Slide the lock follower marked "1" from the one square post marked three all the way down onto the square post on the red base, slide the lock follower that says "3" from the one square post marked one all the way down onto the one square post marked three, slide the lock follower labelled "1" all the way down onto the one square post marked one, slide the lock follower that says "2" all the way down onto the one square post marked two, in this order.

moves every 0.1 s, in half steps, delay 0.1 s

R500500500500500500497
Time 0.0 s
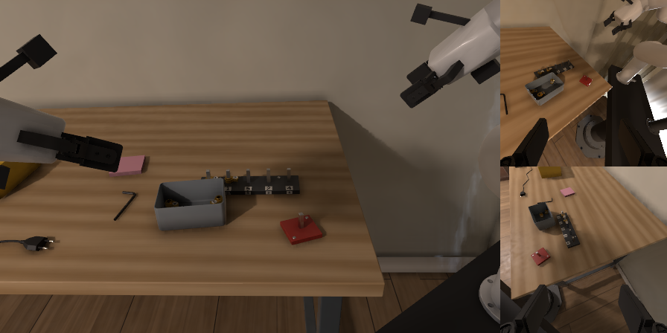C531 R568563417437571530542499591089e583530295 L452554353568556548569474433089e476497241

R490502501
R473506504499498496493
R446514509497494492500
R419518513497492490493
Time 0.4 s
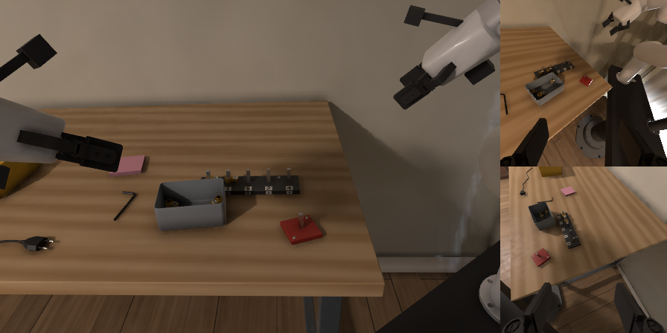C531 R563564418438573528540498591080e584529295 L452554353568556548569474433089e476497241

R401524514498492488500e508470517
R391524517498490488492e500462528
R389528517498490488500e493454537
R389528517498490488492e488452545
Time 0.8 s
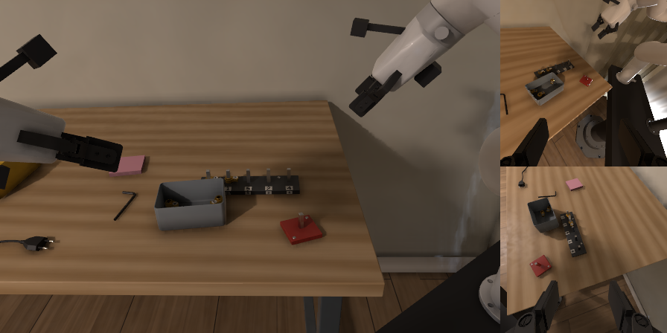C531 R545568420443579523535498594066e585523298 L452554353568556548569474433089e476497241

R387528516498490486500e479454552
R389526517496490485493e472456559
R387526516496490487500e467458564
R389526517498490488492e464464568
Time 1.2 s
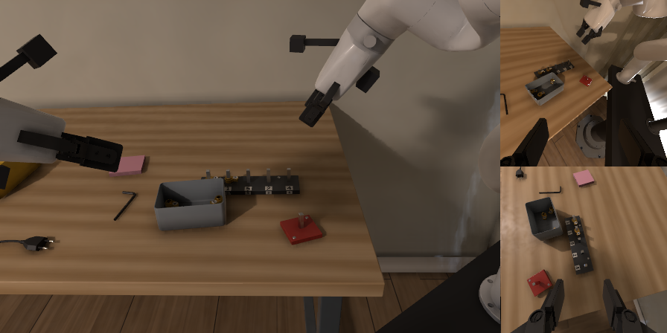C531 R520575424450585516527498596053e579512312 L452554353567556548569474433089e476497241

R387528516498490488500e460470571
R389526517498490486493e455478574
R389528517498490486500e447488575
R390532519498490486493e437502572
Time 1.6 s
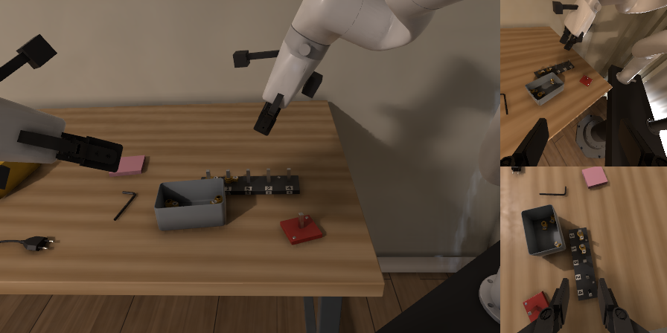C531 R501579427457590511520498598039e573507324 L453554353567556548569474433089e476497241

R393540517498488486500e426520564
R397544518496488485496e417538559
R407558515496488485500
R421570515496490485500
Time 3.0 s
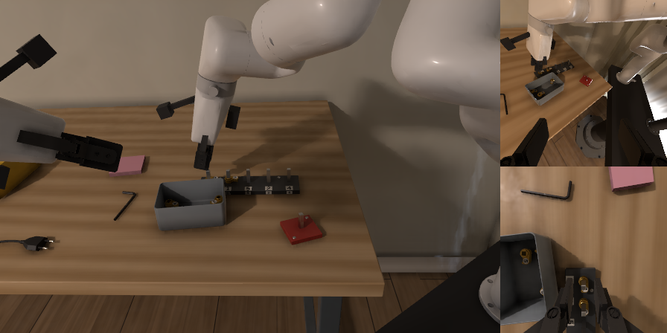C531 R470601431474597502506500600029e546521345 L452554353568556548569474433089e476497241

R500530500
R502546498
R500546500
R500536500
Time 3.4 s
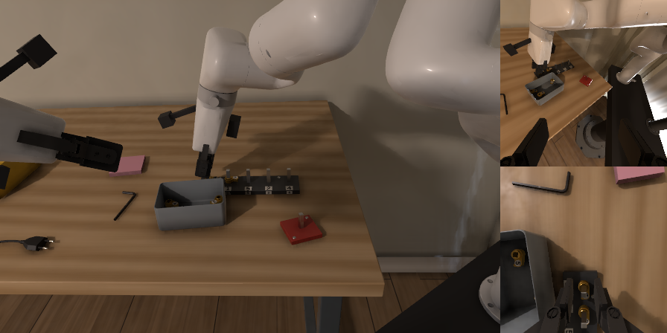C531 R470607431474597501506500600029e544523345 L453554353568556548569474433089e476497241

R500524500
R500510500500500500500
hold
R500500500
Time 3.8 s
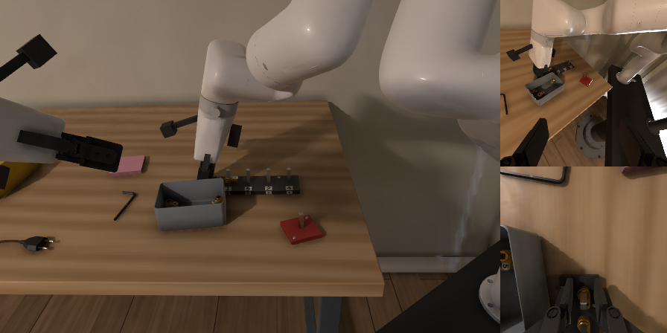C531 R470612431474597501506500600029e543525346 L452554353568556548569474433089e476497241

hold
R500498500500500500471
hold
R500500500
hold
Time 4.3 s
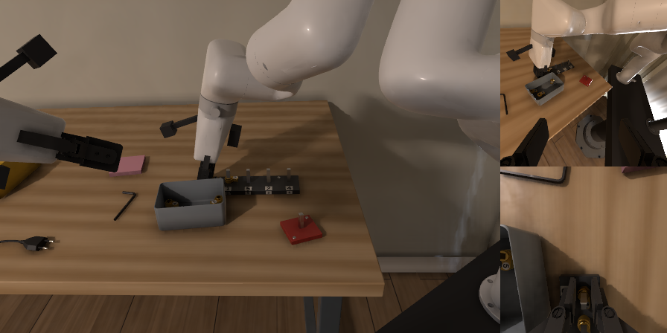C531 R470612431474597501506500600017e543525346 L452554353568556548569474433089e476497241

R500494500
R500480500
R500464500
R500458500
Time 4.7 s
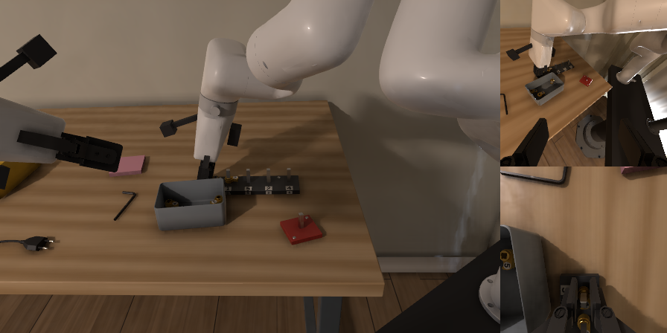C531 R470609431474597501506500600017e544524345 L452554353568556548569474433089e476497241

R505456495500498500500
R512452488500496500500
R532452470500492498500
R558460450500488498500
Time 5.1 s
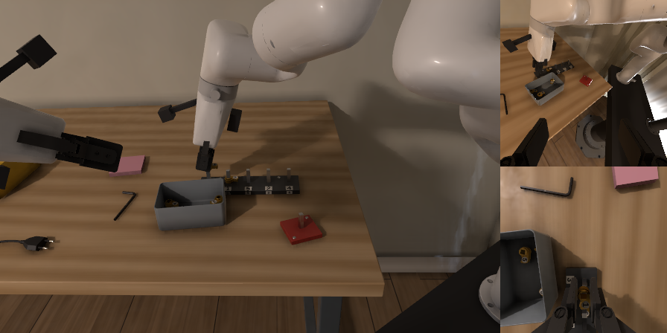C531 R471602430474596501504500600017e546521344 L453554353568556548569474433089e476497242

R580474433500484498500
R587486425500482500500
R590496424498482498500e586456450
R592500422498482498500e584468445
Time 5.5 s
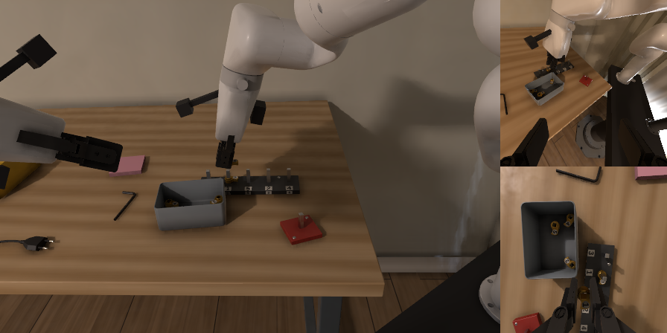C531 R486595417473596499493499600017e565508333 L452554353568556548569474432089e476497242

R592502422498480498500e581482439
R592504422498480498500e578496432
R590510424498480498500e575508428
R583514425498482498500e571520429
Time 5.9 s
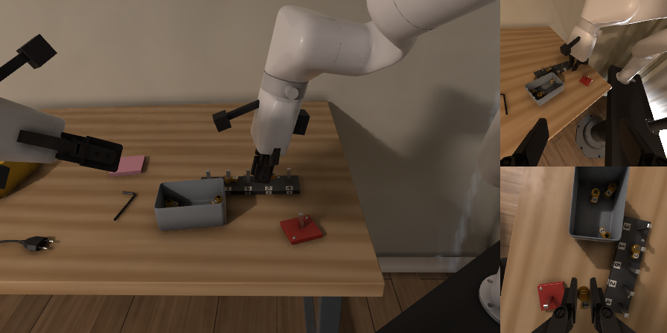C531 R505596401474596495480499598017e581506319 L453554353568556548569474432089e476497242

R571520439498486498500e557522441
R548522460498490500500
R525520479498494500500
R509512491
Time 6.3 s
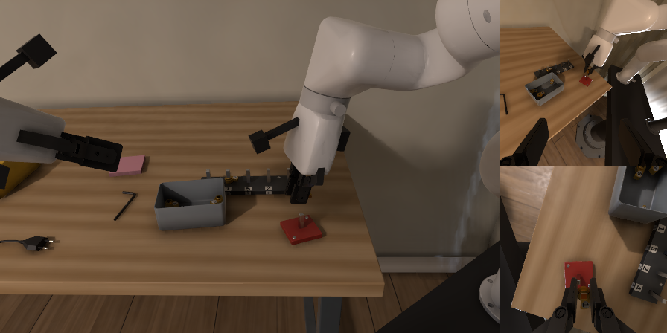C531 R516599391475597493472500596017e589509311 L452554353568556548569474432089e476497242

R503506496
hold
hold
hold
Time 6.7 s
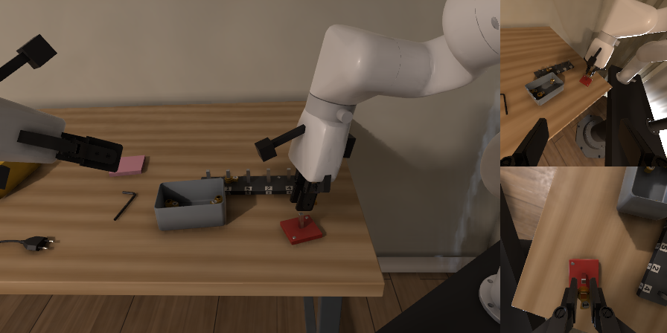C531 R518601390475597492471501596017e590509311 L453554353568556548569474433089e476497241

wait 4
R498502500
R494506499
R492508497
R490508497
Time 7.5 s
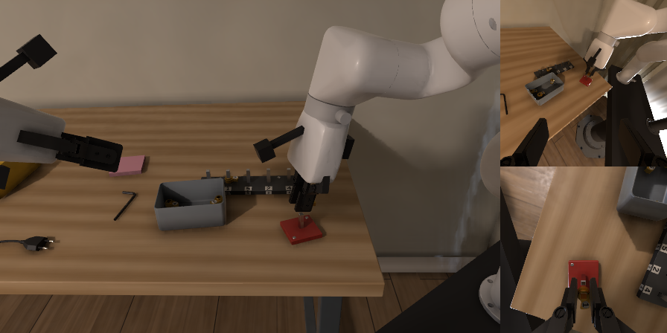C531 R517602390475597492471500596017e589509311 L452554353568556548569474433089e476497241

R492508497502500500500
R496510499
R500512500
R500512500
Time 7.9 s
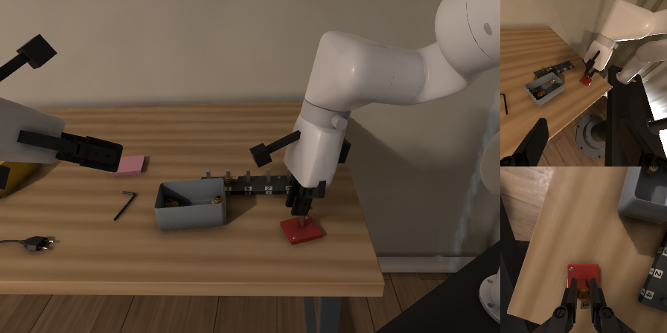C531 R516603389475597493471500596017e589509312 L453554353568556548569474433089e476497241

R500510500
R500512500
R500514500
R500512500
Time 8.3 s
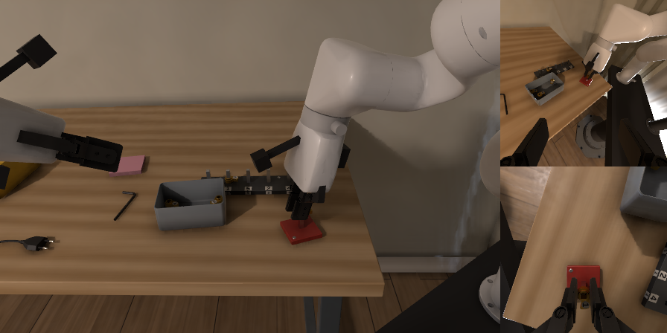C531 R516606389475597493471500596017e588508314 L452554353568556548569474433089e476497241

R500512500
R500512500e492500503
R500512500e492500503
R500510500e493500503
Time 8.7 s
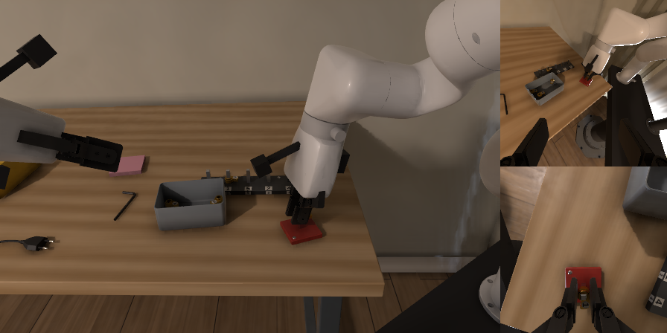C531 R516608389475597493471500596017e587508314 L452554353568556548569474433089e476497241

R500512500
R500512500
R500512500
R500512500
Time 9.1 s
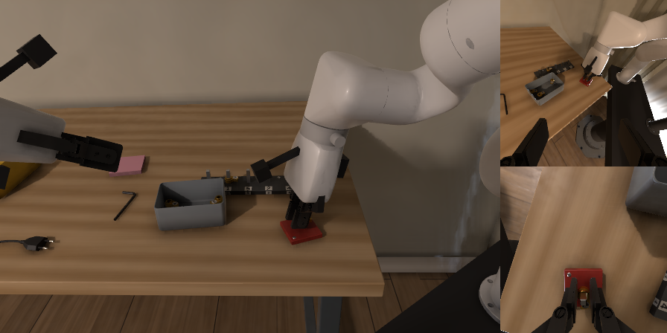C531 R516610389475597493471500596017e586507315 L452554353568556548569474433089e476497241

R500510500
hold
R500500500
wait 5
R500500500500500500511
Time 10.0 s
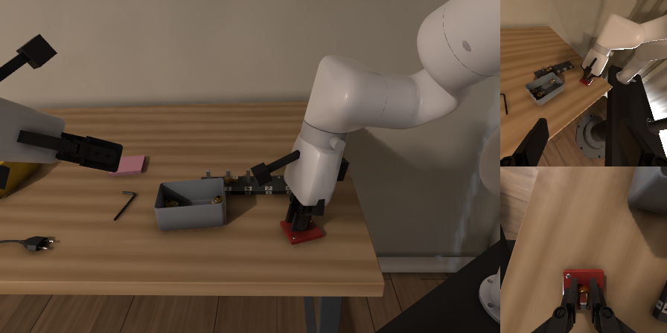C531 R516612389475597493471500596017e586507316 L452554353568556548569474433089e476497241

hold
hold
hold
R500498500
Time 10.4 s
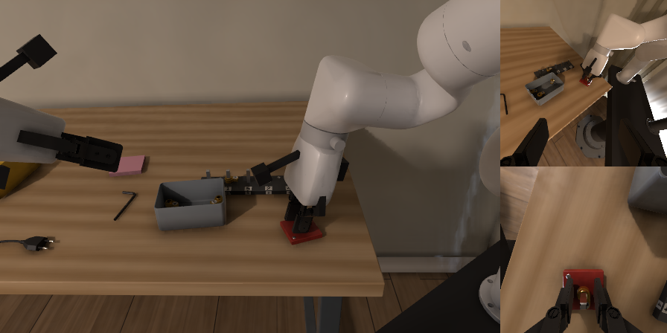C531 R516612389475597493471500596028e586507316 L452554353568556548569474433089e476497241

R500484500
R500464502
R493446509
R485438518500504500500
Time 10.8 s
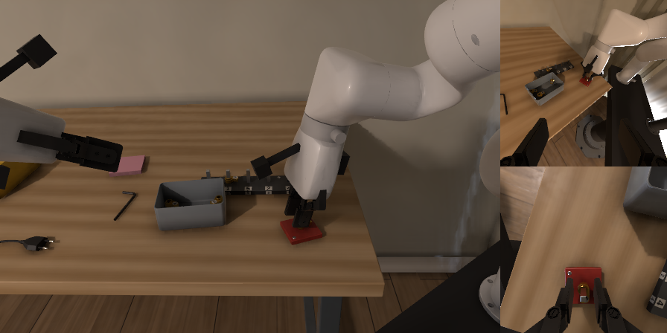C531 R516607389475597493471499596028e587507315 L453554353568556548569474432089e476497242

R461448545498510500500e469494522
R439466572498518498500e440484556
R425486590498522498500e425478584
R423492590500522500500e427488585
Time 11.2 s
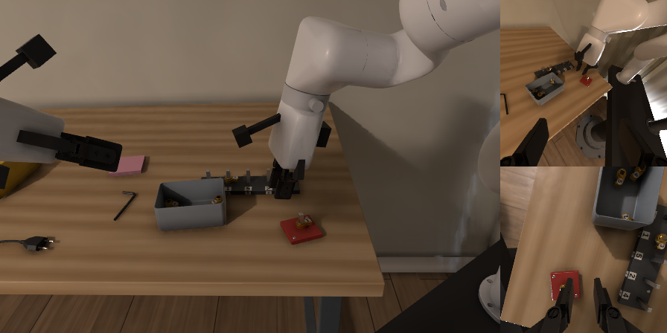C531 R505598402475597495481500598028e578505323 L453554353568556548569474433089e476497241

R420498592502522502500e423502576
R418500591502522502500e418520565
R421504590502524500500e415534557
R425508588502522500500e418544551
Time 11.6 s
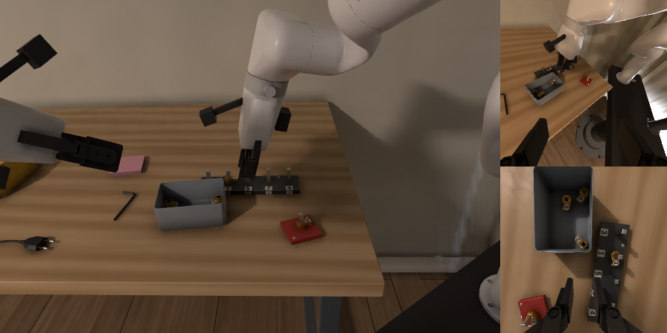C531 R491598418475597498494500600028e566506334 L453554353567556548569474433089e476497241

R444516567502518502500e436540539
R463518545502512502500
R481514520
R491508509
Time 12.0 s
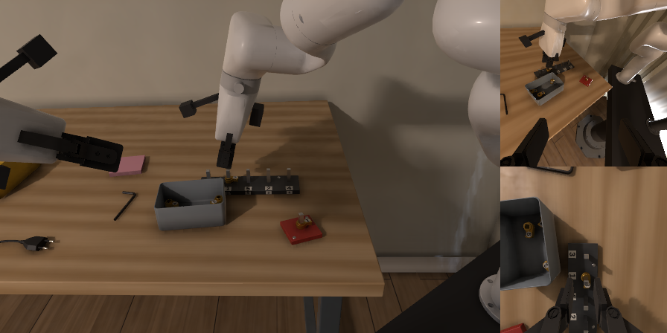C531 R481601431475597501505500600028e552515343 L452554353568556548569474433089e476497241

hold
hold
hold
hold
R500514500
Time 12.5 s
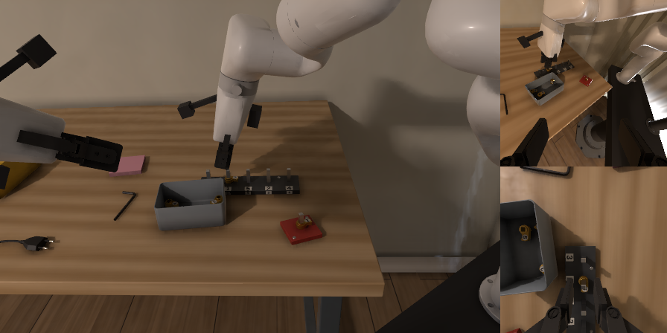C531 R480601431474597502505500600028e552515343 L452554353568556548569474433089e476497241

R500530500
R500546498498500500500
R500546500
R502538502
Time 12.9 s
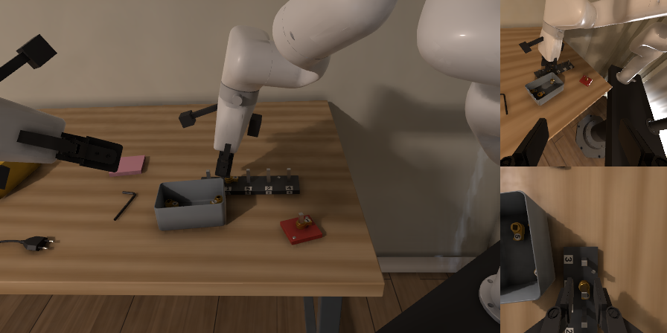C531 R480607431474597501505500600028e550516344 L452554353568556548569474433089e476497241

R500526500
R498510500
hold
hold
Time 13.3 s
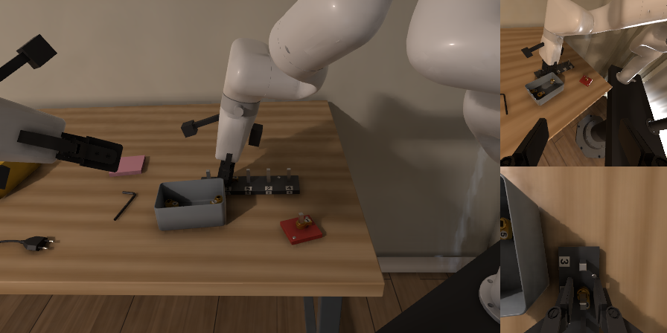C531 R481612431474597501506500600028e548518345 L452554353568556548569474433089e476497241

R500500500
R500500500500500500472
hold
hold
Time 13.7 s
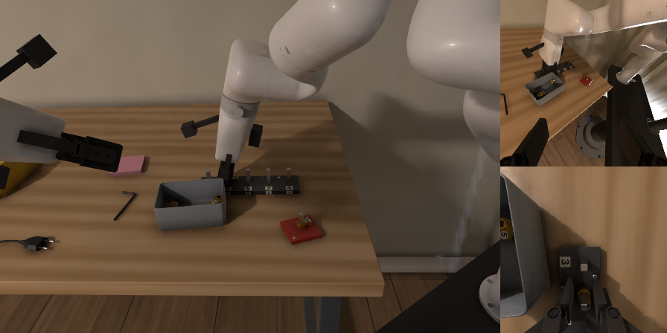C531 R480612431474597501506500600017e548518345 L452554353568556548569474433089e476497241

R500500500
hold
hold
R500492500
R500478500
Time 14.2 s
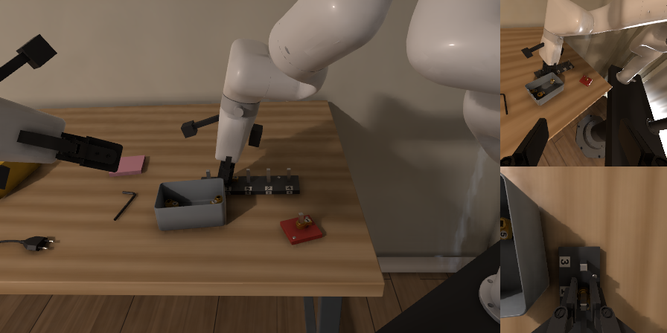C531 R480612431474597501505500600017e548518345 L452554353568556548569474433089e476497241

R500464500
R500456500
R490458501
R474458500
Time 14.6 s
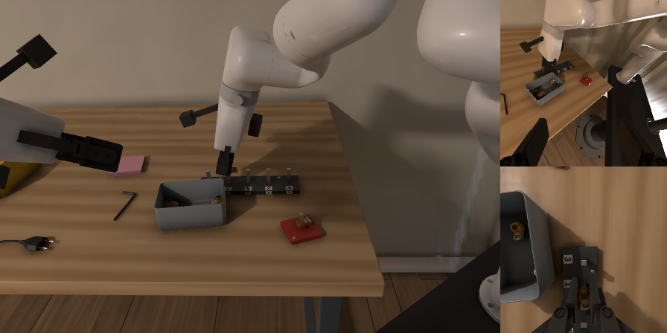C531 R480605431474597501506500600017e550516344 L452554353568556548569474433089e476497242

R457470502
R457488504
R469506504
R482504501
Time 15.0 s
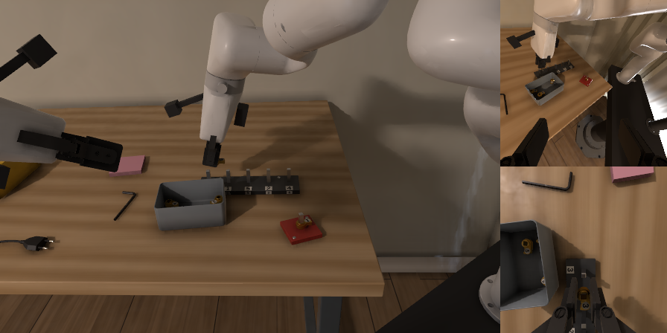C531 R473601431475597501505500600017e549517345 L452554353568556548569474433089e476497241

R494500501
R498500502
hold
R500502500
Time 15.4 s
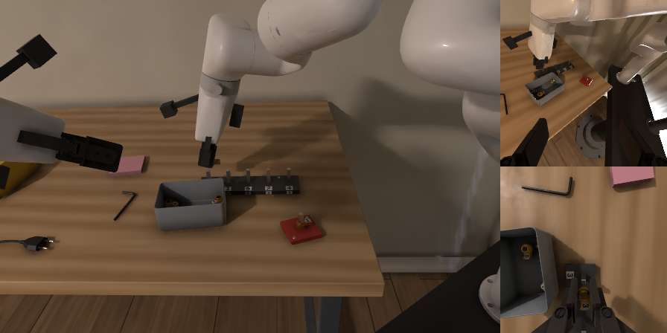C531 R471601431474597501505500600017e548519346 L452554353568556548569474433089e476497241

hold
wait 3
R498502500
R494504499
R492508501
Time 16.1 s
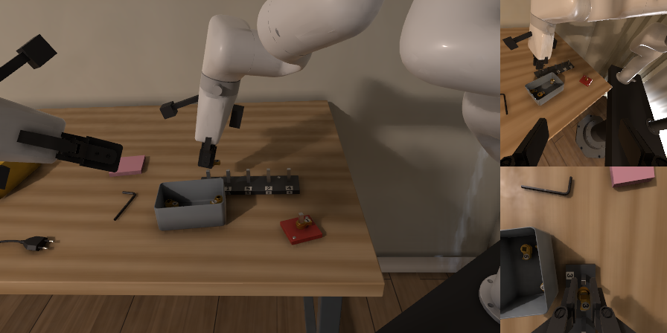C531 R471601431474597501505500600017e547519346 L452554353568556548569474433089e476497241

R492508501
R494510501502500502500
R496510499
R498514498
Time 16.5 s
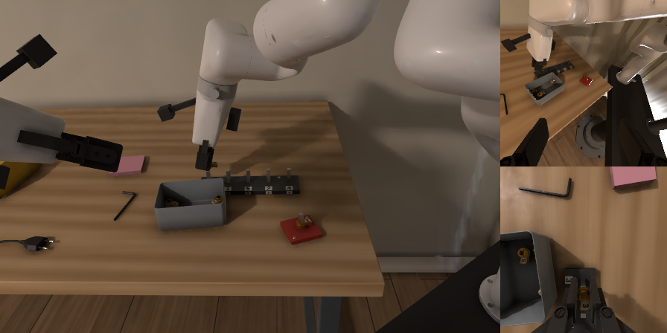C531 R470603431474596502505500600017e546520347 L452554353568556548569474433089e476497241

R500512500
R500512500
R500512500
R500512500
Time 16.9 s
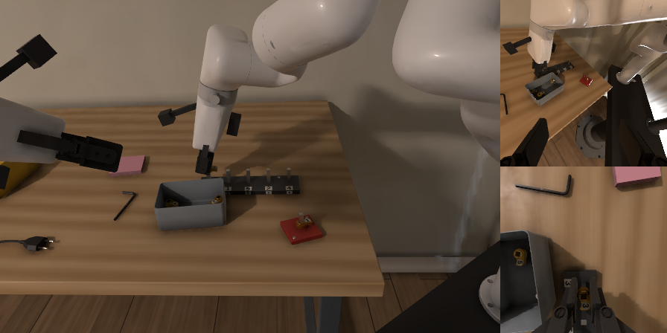C531 R470606431473596502505500600017e546521346 L452554353568556548569474433089e476497241

R500512500
R500512500
R500512500
R500512500
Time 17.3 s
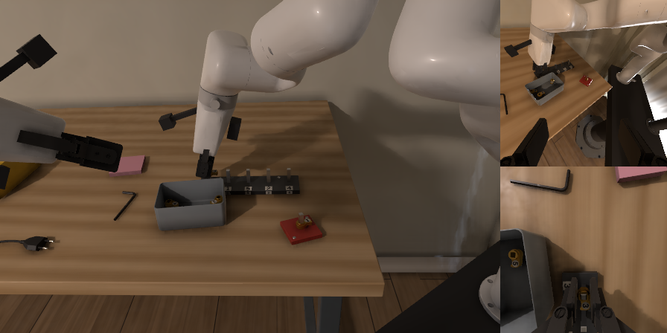C531 R470608431473596502505500600017e545522347 L452554353568556548569474433089e476497241

R500512500
R500512500
R500512500
R500512500
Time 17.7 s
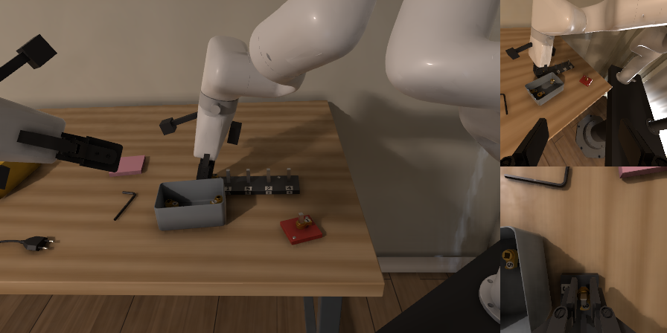C531 R470610431473596502505500600017e544523347 L452554353568556548569474433089e476497241

R500512500
hold
R500504500
hold
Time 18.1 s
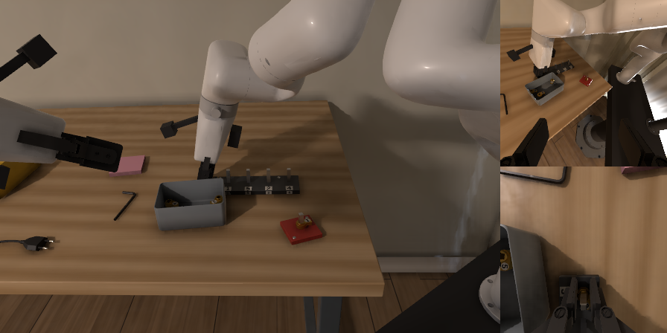C531 R470612431473596502505500600017e544523347 L452554353568556548569474433089e476497241

hold
R500502500500500500511
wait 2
R500502498
R500492498
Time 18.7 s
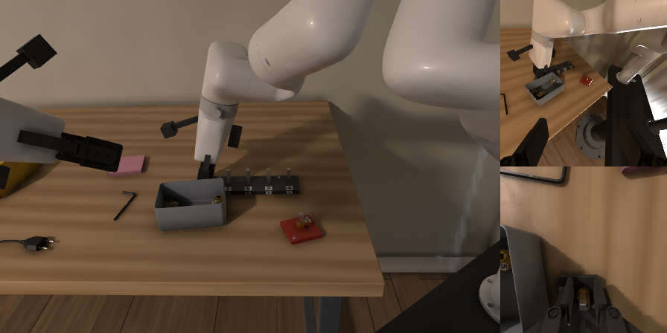C531 R470612431473596502506500600028e544523347 L452554353568556548569474433089e476497241

R500474498
R502452498500498500500
R507434495
R525434479500494500500
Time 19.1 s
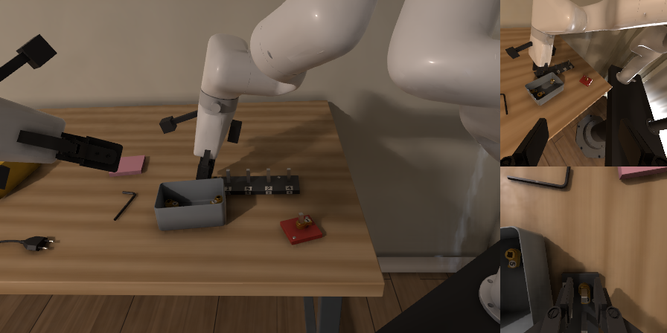C531 R470608431473596502505500600028e545521346 L452554353568556548569474433089e476497241

R553444453500488500500
R578464432500484498500
R588480423500482498500
R592494420498482498500
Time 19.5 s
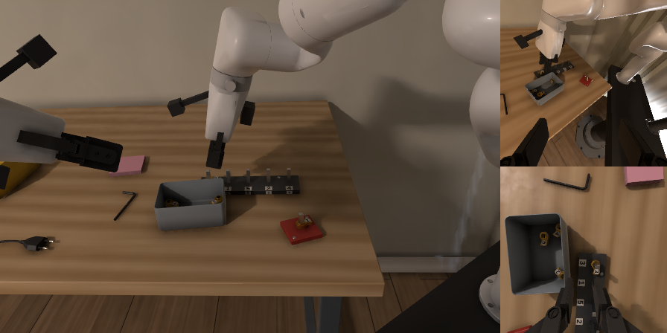C531 R479596423473596500498499600028e556512340 L453554353568556548569474432089e476497242

R592500420498482498500e593460455
R592504420498480498500e587478444
R590506418500480498500e579496430
R592510422500482498500e574510422
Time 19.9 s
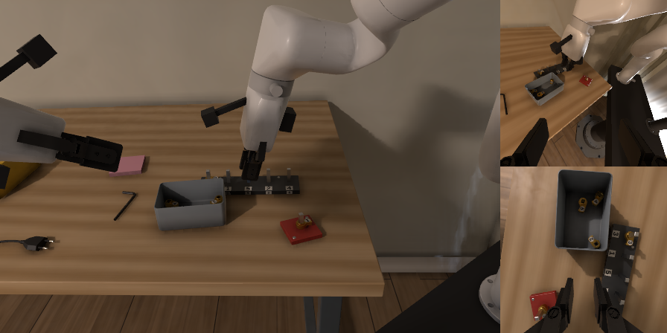C531 R497595407473596497485499599028e575503330 L452554353568556548569474432089e476497242

R586516423498482498500e568522421
R569520437498484498500e553522439
R551524457498488500500e536516463
R523520479
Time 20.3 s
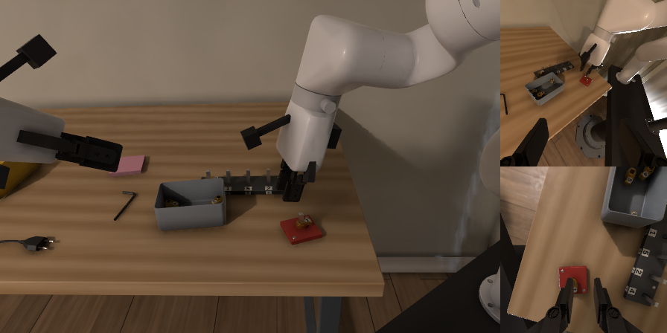C531 R514598393475596494473499596028e589506315 L453554353568556548569474432089e476497242

R511514491
R503506496
hold
hold
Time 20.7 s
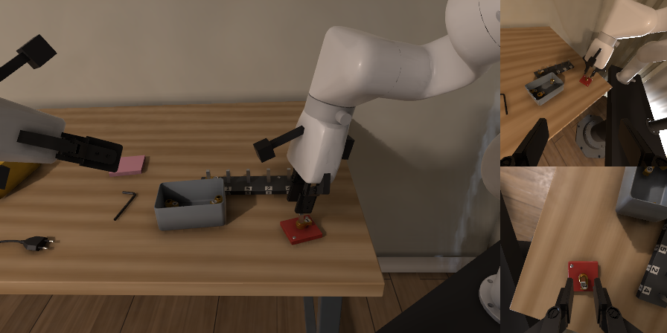C531 R517601390474596493471500596028e592507313 L452554353568556548569474433089e476497242

hold
R500514500
R500530500500502498500
R502544498
R500544500
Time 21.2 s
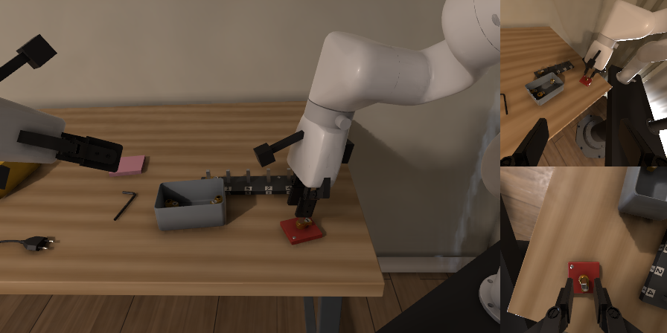C531 R517604390475597492471500596028e591506315 L452554353568556548569474433089e476497241

R500538500
R500524500
R498510498
hold
